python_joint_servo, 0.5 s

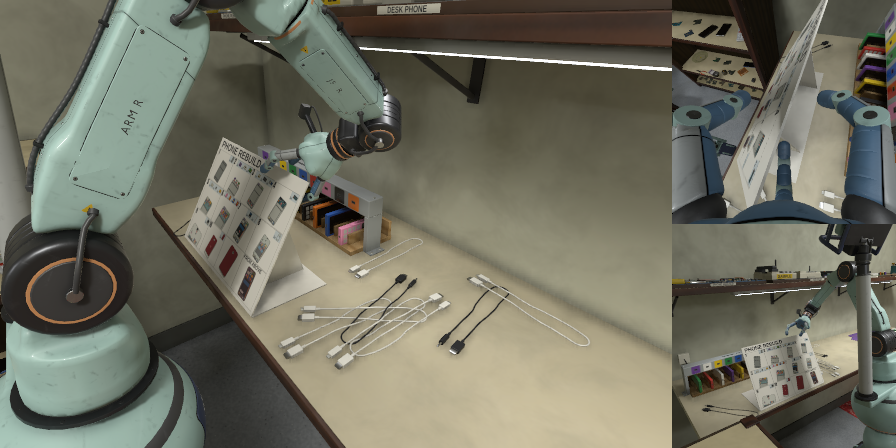R joints 2 20 107 52 83 -13, 378 184 255, -31 79 -54, 87 1 -49, 84, tips 0 -50 147, 43 25 147, -43 25 147. Torso joints 287. Base. Camera -1 -484 536, 54 70 -46, 79 -61 1
arm.servo_j([0.030, 0.341, 1.868, 0.903, 1.442, -0.223])
arm.gripper.move(0.084)
arm.move_thumb(0.000, -0.050, 0.147)
arm.move_index(0.043, 0.025, 0.147)
arm.move_middle(-0.043, 0.025, 0.147)
torso.move(0.287)
base.move(0.000, 0.000, 0.000)

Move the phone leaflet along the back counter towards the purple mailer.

arm.servo_j([-0.202, 0.352, 1.853, 1.027, 1.288, -0.112])
arm.move_thumb(0.000, -0.051, 0.147)
